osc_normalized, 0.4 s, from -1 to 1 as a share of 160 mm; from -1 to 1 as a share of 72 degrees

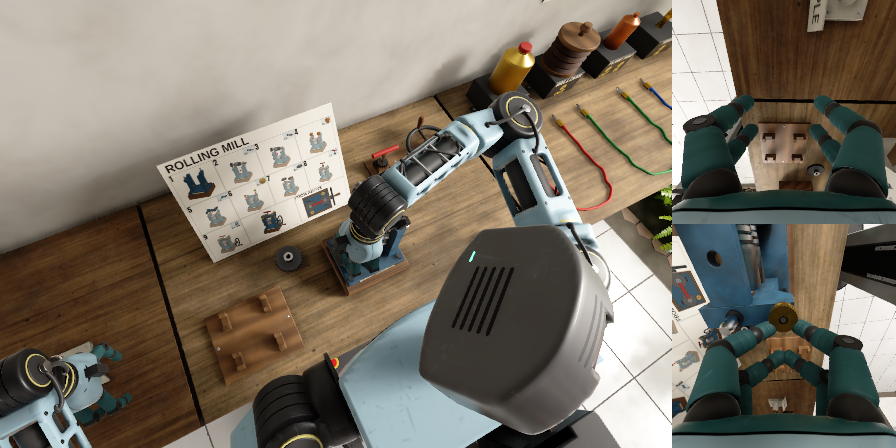R 282 32 234, 0 10 -99, -100 7 1, 14, tips 18 -15 129, 19 15 130, -19 5 126, -19 -5 126. L 268 536 199, 0 0 -100, 100 1 0, 61, tips 19 39 131, 19 -39 131, -19 -39 131, -19 39 131. Base. Camera 104 183 915, 35 -21 -91, -44 -90 4

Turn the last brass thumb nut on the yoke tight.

[-0.002, 0.004, 0.000, 0.000, 0.000, 0.000, 0.99, -0.002, -0.034, 0.032, 0.000, 0.047, 0.068, 0.000, 0.038, 0.051, 0.000, -0.036, 0.045, 0.000, 0.002, -0.001, 0.000, 0.000, 0.000, -0.10, 0.000, 0.000, 0.000, 0.000, 0.000, 0.000, 0.000, 0.000, 0.000, 0.000, 0.000, 0.000, 0.000, 0.000, 0.000]
